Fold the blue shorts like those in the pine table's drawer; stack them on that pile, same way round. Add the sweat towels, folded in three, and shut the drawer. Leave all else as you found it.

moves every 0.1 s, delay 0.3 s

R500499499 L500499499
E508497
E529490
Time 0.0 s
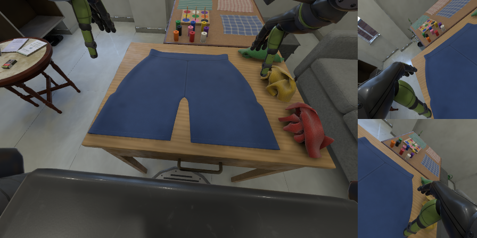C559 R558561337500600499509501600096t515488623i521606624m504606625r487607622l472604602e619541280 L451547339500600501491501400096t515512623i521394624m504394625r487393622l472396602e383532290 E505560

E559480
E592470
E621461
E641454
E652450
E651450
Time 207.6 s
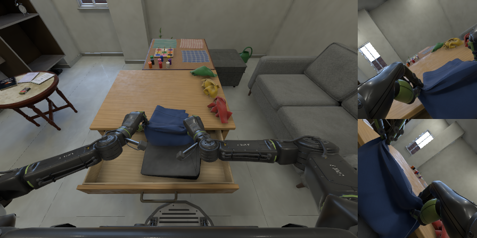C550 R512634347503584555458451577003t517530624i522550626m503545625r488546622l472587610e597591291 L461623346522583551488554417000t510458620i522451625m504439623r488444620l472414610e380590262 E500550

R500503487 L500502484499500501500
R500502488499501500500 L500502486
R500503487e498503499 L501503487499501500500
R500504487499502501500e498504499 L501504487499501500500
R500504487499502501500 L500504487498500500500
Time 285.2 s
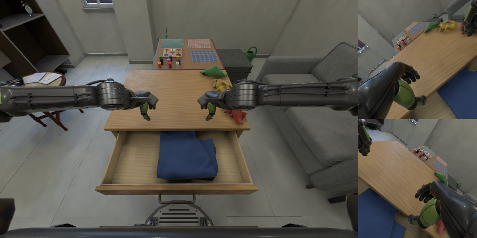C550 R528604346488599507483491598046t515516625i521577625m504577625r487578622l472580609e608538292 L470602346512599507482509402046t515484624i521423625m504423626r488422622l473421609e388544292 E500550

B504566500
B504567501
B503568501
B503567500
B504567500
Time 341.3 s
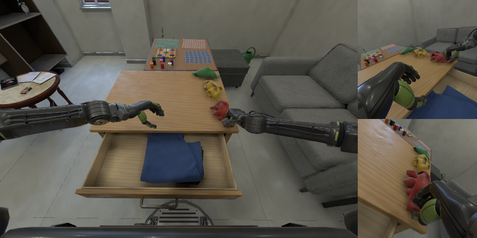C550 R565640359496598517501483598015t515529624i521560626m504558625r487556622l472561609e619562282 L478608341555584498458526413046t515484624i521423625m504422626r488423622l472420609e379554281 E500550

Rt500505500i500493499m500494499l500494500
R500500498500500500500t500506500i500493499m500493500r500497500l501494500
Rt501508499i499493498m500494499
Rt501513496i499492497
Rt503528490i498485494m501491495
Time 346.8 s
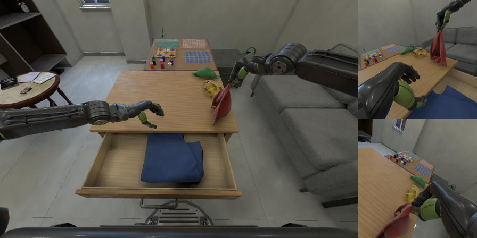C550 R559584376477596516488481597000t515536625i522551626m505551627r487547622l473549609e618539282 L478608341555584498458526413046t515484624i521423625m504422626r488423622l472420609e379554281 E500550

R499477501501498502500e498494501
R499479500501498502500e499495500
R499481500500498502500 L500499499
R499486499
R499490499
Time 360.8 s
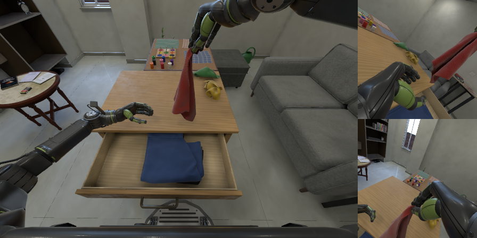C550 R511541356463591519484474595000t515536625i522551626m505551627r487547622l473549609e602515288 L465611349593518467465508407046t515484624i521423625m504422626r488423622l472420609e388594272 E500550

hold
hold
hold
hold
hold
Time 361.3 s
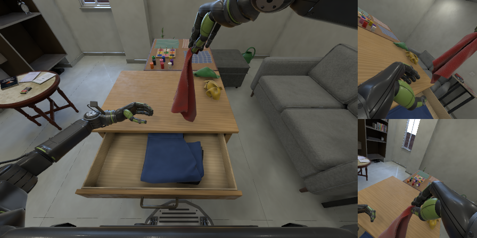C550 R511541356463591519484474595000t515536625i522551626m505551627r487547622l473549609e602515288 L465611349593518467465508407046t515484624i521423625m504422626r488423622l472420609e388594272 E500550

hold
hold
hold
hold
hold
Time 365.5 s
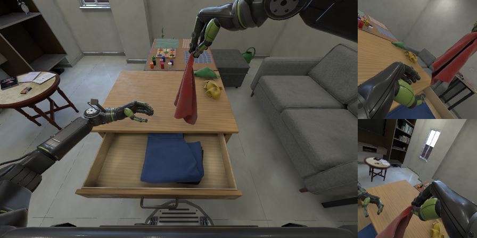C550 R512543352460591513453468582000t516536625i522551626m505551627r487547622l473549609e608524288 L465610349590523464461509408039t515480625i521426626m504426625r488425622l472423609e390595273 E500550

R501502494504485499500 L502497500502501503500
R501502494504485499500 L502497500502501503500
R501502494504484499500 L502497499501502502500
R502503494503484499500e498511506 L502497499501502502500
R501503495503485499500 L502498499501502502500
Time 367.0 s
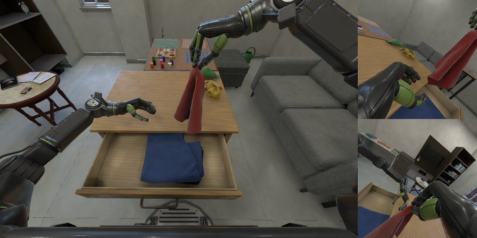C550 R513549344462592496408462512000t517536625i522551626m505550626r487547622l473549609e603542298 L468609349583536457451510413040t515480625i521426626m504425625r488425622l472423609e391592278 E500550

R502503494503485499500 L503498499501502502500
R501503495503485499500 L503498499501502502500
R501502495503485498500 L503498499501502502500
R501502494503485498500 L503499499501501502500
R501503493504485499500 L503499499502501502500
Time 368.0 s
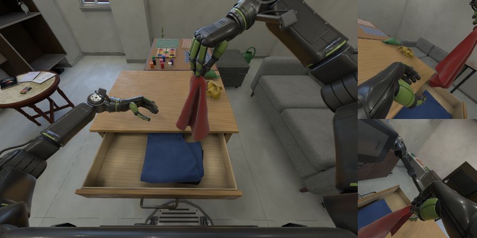C550 R515554339470595488417468455000t519536625i522551626m505549626r487547622l473549609e592543306 L471609349577545454445509417040t515480625i521426626m504425625r488425622l472423609e392590281 E500550

R502502495503487498500 L503498499501501502500
R501501495502489499500 L503498499501501502500
R501501496502491499500 L502498499501501501500
R501501497502494499500 L502499499
R501500498501497500500
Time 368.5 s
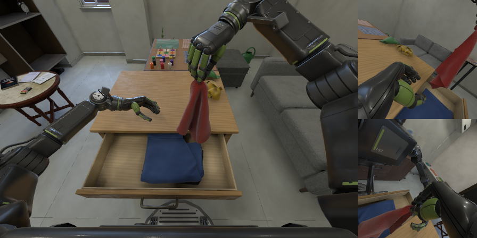C550 R515556336475596487429473435000t519536625i522551626m505548626r487547622l473549609e585543309 L472609349574548453443508419040t515480625i521426626m504425625r488425622l472423609e393589283 E500550

hold
hold
hold
hold
hold
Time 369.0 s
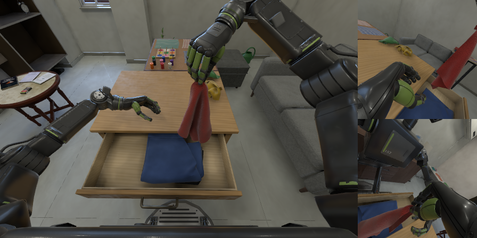C550 R515556336476596487434474429000t519536625i522551626m505548626r487547622l473549609e584543309 L472609349573549453442509419040t515480625i521426626m504425625r488425622l472423609e393589283 E500550

hold
hold
hold
hold
hold
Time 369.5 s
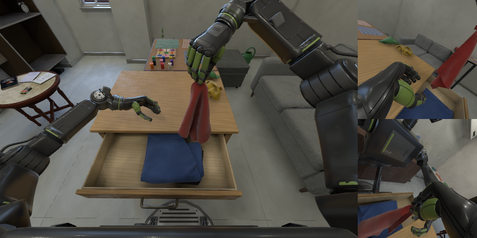C550 R515556336476596487434474429000t519536625i522551626m505548626r487547622l473549609e584543309 L472609349573549453442509419040t515480625i521426626m504425625r488425622l472423609e393589283 E500550

hold
hold
hold
hold
hold
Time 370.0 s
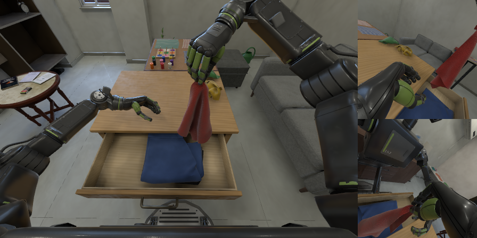C550 R515556336476596487434474429000t519536625i522551626m505548626r487547622l473549609e584543309 L472609349573549453442509419040t515480625i521426626m504425625r488425622l472423609e393589283 E500550

hold
hold
hold
hold
hold
hold
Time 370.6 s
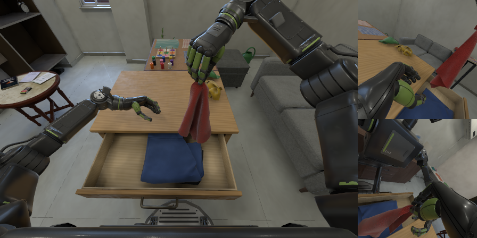C550 R515556336476596487434474429000t519536625i522551626m505548626r487547622l473549609e584543309 L472609349573549453442509419040t515480625i521426626m504425625r488425622l472423609e393589283 E500550

hold
hold
hold
hold
hold
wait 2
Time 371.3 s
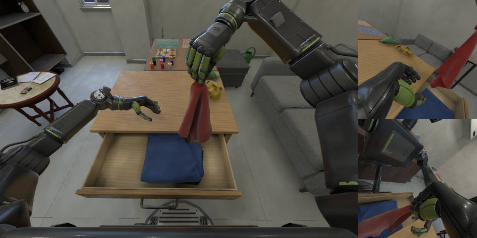C550 R515556336476596487434474429000t519536625i522551626m505548626r487547622l473549609e584543309 L472609349573549453442509419040t515480625i521426626m504425625r488425622l472423609e393589283 E500550

hold
hold
hold
hold
L501498500502503502500
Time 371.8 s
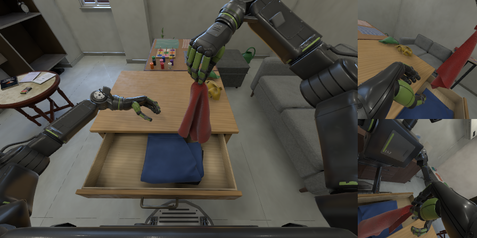C550 R515556336476596487434474429000t519536625i522551626m505548626r487547622l473549609e584543309 L472609349573549453442509419040t515480625i521426626m504425625r488425622l472423609e393589283 E500550

L502496502505506503500
L504494505507509504500
L505494507508512504500
L506494507508513505500
L508494505508512505500
L509493504508512505500
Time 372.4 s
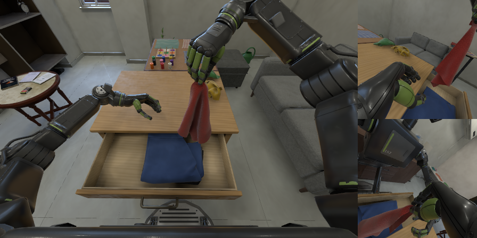C550 R515556336476596487434474429000t519536625i522551626m505548626r487547622l473549609e584543309 L473608351564557449431512428040t515480625i521426626m504425625r488425622l472423609e398587289 E500550

L509494503508512505500
L510494503508511505500
L512495503508511505500
L513495502508511505500
L513496502508511504500
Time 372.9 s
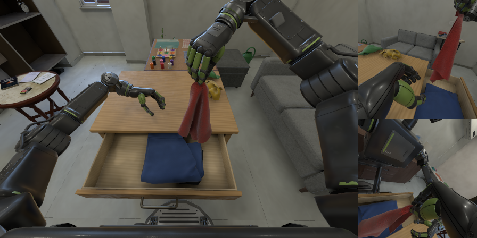C550 R515556336476596487434474429000t519536625i522551626m505548626r487547622l473549609e584543309 L477606354546570446416515447040t515480625i521426626m504425625r488425622l472423609e407582299 E500550

L513495501507510504500
L514496500507510504500
L515496500507510504500
L515496500507510504500
L515496499507510504500
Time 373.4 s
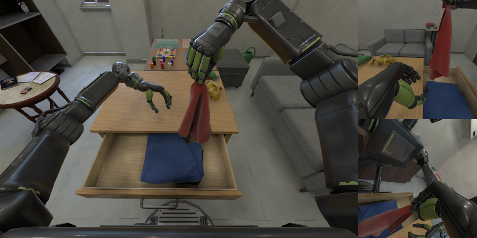C550 R515556336476596487434474429000t519536625i522551626m505548626r487547622l473549609e584543309 L483605355530580448407514467040t515480625i521426626m504425625r488425622l472423609e416577306 E500550

L515497498507510504500
L516498498506509504500
L518497498506509504500e518488507
L520497497506509504500
L522497496506508503500
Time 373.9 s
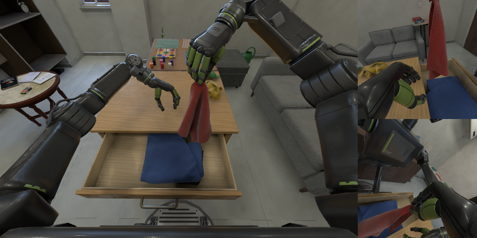C550 R515556336476596487434474429000t519536625i522551626m505548626r487547622l473549609e584543309 L491604355515588455401509486040t515480625i521426626m504425625r488425622l472423609e426572310 E500550

L524497495506508503500
L525498494506508503500
L524498494505507503500
L521498495504506503500
L516499496503504502500
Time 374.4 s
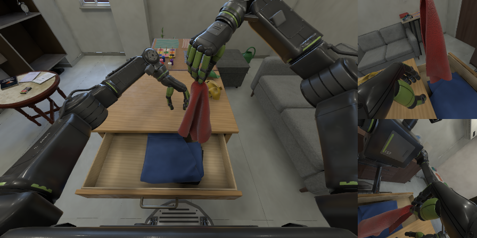C550 R515556335476596487434474429000t519536625i522551626m505548626r487547622l473549609e584543309 L503603354502593463400503503040t515480625i521426626m504425625r488425622l472423609e437567313 E500550

L511499496503503501500
L505499497
L501498498
hold
hold
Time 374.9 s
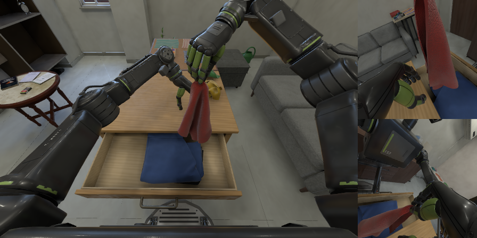C550 R515556336476596487434474429000t519536625i522551626m505548626r487547622l473549609e583543309 L510603353496595468401500511040t515480625i521426626m504425625r488425622l472423609e443565314 E500550

hold
hold
L498499498
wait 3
L499500496
L498500493
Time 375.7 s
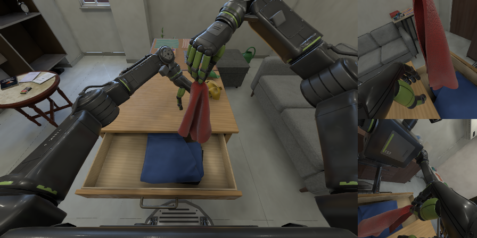C550 R515556336476596487434474429000t519536625i522551626m505548626r487547622l473549609e584543309 L510603352496595468401500510040t515480625i521426626m504425625r488425622l472423609e443566314 E500550

L497501491
L498501489
L497501487499499500500
L497501487
L497502487
L497502487e490504498
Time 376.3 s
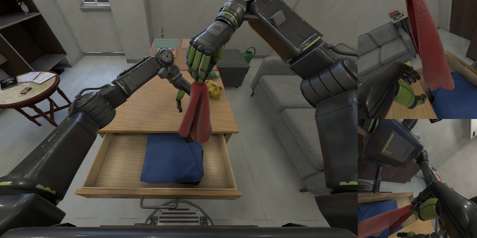C550 R515556336476596487434474429000t519536625i522551626m505548626r487547622l473549609e584543309 L509604348497595468400500510040t515480625i521426626m504425625r488425622l472423609e438568313 E500550

L497501488e490502498
L498500490e494502499
L498500492e496502499
L499500494499500499500
hold
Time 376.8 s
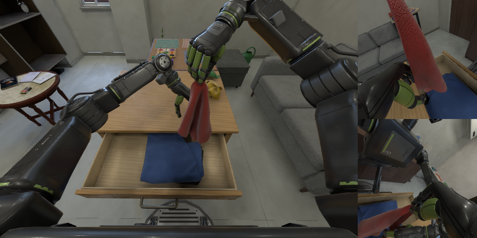C550 R515556336476596487434474429000t519536625i522551626m505548626r487547622l473549609e584543309 L508605343497595468400500510040t515480625i521426626m504425625r488425622l472423609e432571312 E500550

hold
hold
Lt500494500i500507500m500504501r500505500l500505500
hold
Lt500494500i500507500m500505500r500505500l500505500
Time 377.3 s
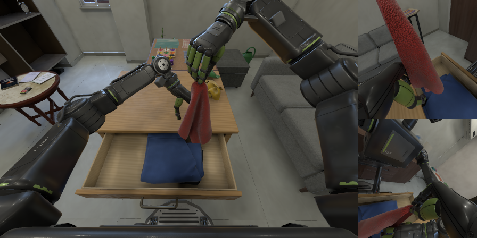C550 R515556336476596487434474429000t519536625i522551626m505548626r487547622l473549609e584543309 L508605341497594467400501510040t515480625i521426626m504425625r488425622l472423609e431572312 E500550

Lt500495500i500507500m500506500r500505500l500505500
Lt500496500i500507500m500506500r500505500l500505500
Lt500495500i500507500m500506500r500505500l500505500
Lt500495500i500507500m500506500r500505500l500505500
Lt499495500i500507500m500506500r500505500l501505500
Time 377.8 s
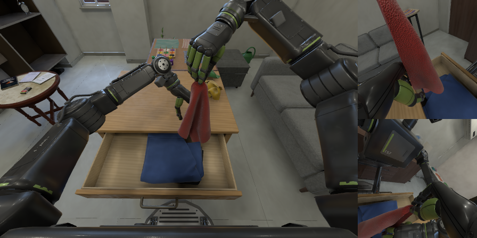C550 R515556336476596487434474429000t519536625i522551626m505548626r487547622l473549609e584543309 L508605341497594467400501510023t515473625i521436626m504433626r488432622l472430609e431572312 E500550

Lt499495499i500508499m500506499r500506500l501505500
Lt500495500i500508499m500506500r500506500l500505500
Lt500495500i500507499m500506500r500506500l500505500
Lm500505500r500506500l500505500
Lt500493499m500506499r500506500l500505500
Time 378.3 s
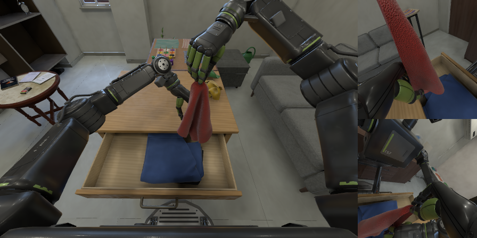C550 R515556336476596487434474429000t519536625i522551626m505548626r487547622l473549609e584543309 L508605341497594467400501510006t515465624i521448626m504442625r488441622l473438609e431572312 E500550

Lt500497499i500502499m500506499r500506500l500505500
Lm500506499r500506499l500505500
Lt501488497i499506498m500503499l500505500
Lt503473490i498512494m500505496
Lt505461482i497519491m501508494
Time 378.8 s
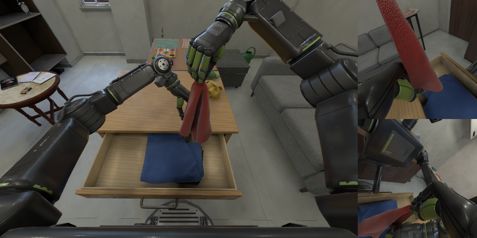C550 R515556336476596487434474429000t519536625i522551626m505548626r487547622l473549609e584543309 L508605341497594467400501510001t515466625i522451625m504449626r488450622l472446609e431572312 E500550

Lt505461480i498522489m501510494
Li498523489
Lt505462480
hold
hold
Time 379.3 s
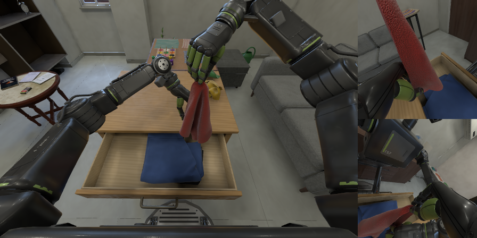C550 R515556336476596487434474429000t519536625i522551626m505548626r487547622l473549609e584543309 L508605341497594467400501510000t515462625i521450626m504449625r488453621l472451609e431572312 E500550

hold
hold
hold
hold
hold
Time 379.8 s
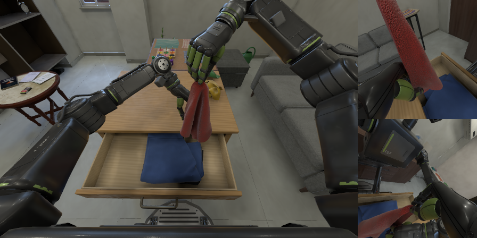C550 R515556336476596487434474429000t519536625i522551626m505548626r487547622l473549609e584543309 L508605341497594467400501510000t515462625i521450625m503450625r488453621l472451609e431572312 E500550

hold
hold
hold
hold
R501498500500503500500 L496497500501498500500
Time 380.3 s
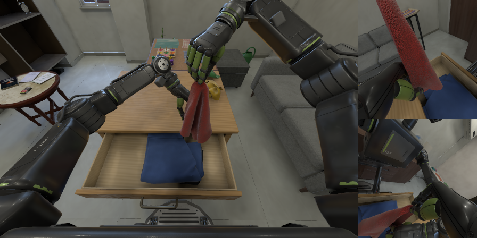C550 R515556336476596487434474429000t519536625i522551626m505548626r487547622l473549609e584543309 L508605341497594467400501510000t515462625i521450625m503450625r488453621l472451609e431572312 E500550

R502497502500506500500 L492495502502495500500
R502497504499510501500e510498495 L487493504503492500500
R503497505499513501500 L484491504504490499500
R504496505499515501500 L483489505504489499500
R504496506499515501500 L484489505504489499500
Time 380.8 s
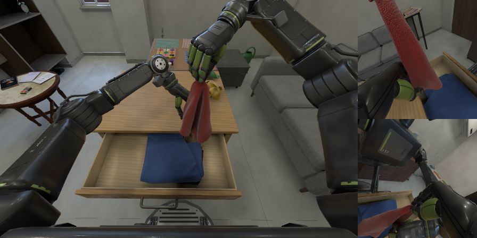C550 R516555337475596488429473435000t519536625i522551626m505548626r487547622l473549609e586542308 L505604342499595469400500503000t515462625i521450625m503450625r488453621l472451609e426571311 E500550

R504497506498515501500 L485489505504489499500
R503498506498515501500 L484489506504489499500
R502498506499514502500 L484489506504489499500
R502498506499514502500 L485489505504490499500
R502498506499515501500 L485488505504490499500
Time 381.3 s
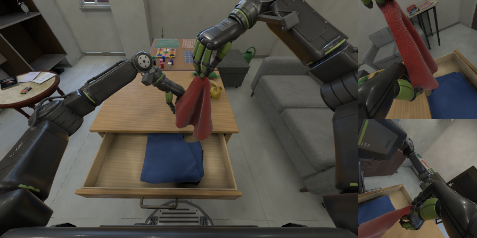C550 R518554341471595493414471458000t518536625i522551626m505548626r487547622l473549609e594543304 L497598346507597477402503482000t515462625i521450626m503450625r488453621l472451609e414570307 E500550

R502499507499515501500e512498492 L486488505504489499500e482492492
R502499506499514501500 L486488505504489499500
R502499506499514501500 L485487505504489499500
R501500507499515501500 L485487505504489499500
R501500507499515501500 L486487505504489499500
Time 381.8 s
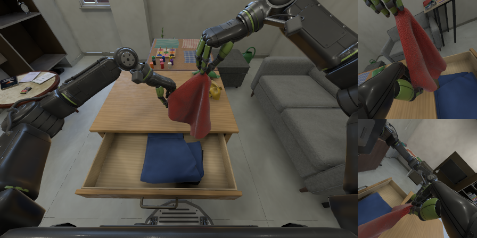C550 R519554346467595500406468486000t518536625i522551626m505549626r487547622l473549609e601543300 L488592350513598488408507461000t515461625i521450626m503450625r488453621l472451609e404567303 E500550

R501500506499515501500 L487487505504489500500
R501500506498515501500 L487486505504489500500
R501500506498514501500 L488486505505489499500
R501500507499514501500e507495493 L488486505505489499500
R500500507499515501500e507492492 L488486505504489499500
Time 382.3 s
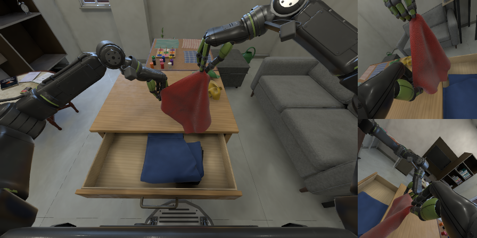C550 R520555350467594506406466510000t517536625i522551626m505550626r487547622l473549609e606543296 L482586354515599497417511445000t515461624i521450626m503450625r488453621l472451609e397564299 E500550

R499501506499515501500 L488485505504489499500
R499501507499515501500 L488485505504489499500
R499501507499515501500 L489485505504489499500
R498502507499515501500 L490485505504489499500
R498503507499515501500t504539480 L490485504504490499500
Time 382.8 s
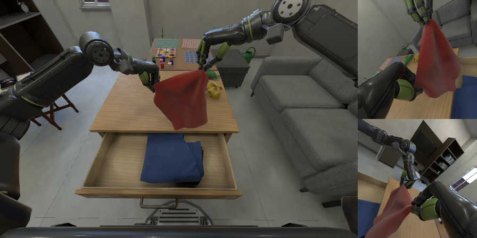C550 R519556355467594512413465536000t516536625i522551626m505550627r487547622l473549609e609540292 L476577358516598508430518430000t514460624i521450626m503450625r488453621l472451609e393560295 E500550

R499503507499515501500 L490484504504490499500
R498502507499515501500 L491484505504489499500
R498502507499515501500 L491484505505489499500
R498503508499515500500 L491484505505489499500
R497504508498515500500e494487502 L492484505504489499500
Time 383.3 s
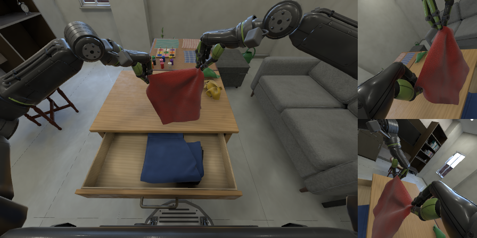C550 R518557359469593519427464559000t516537625i522551626m505551627r487547622l473549609e610536291 L471570361516597518446524419000t514460624i521449626m503450625r488453621l472451609e390557294 E500550

R496503508498515500500 L492484505504489499500
R497503507499514500500 L493485504504490500500
R498503506499512500500 L494487503503492500500
R499502504500509500500 L496490502502494500500
R500501503500507500500 L497492502502495500500
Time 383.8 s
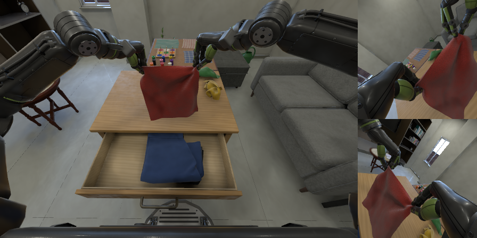C550 R516560364473593523446465576000t515537625i522551626m505552628r487547622l473549609e607531292 L467562365512595529464531412000t514460624i521449626m503450625r488453621l472451609e390554294 E500550

hold
hold
hold
hold
hold
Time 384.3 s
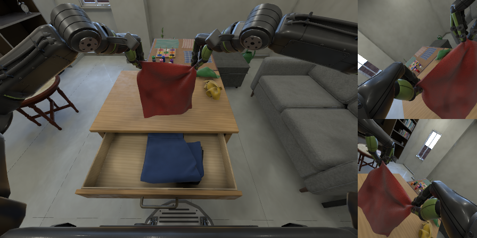C550 R515560365474593526454465581000t515537625i522551626m505552628r487547622l473549609e605530294 L465559366510594532470534411000t514459624i522449626m503450625r488453621l472451609e391553295 E500550

hold
hold
hold
hold
hold
